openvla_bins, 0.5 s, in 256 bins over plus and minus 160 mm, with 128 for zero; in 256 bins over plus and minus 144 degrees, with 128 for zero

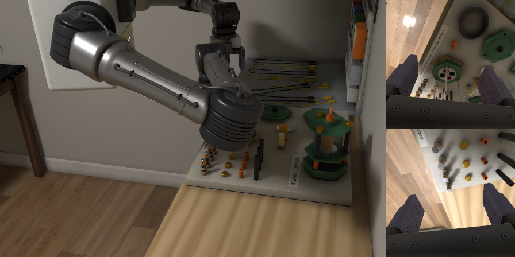R 55 -32 1184, 5 87 48, 94 12 -32, 94. L 108 -205 1426, 6 87 48, 100 -8 3, 94. Base. Camera 728, -6 -87 -48

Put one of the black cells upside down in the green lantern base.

128 128 128 128 128 128 255 128 128 128 128 128 128 255 127 126 128
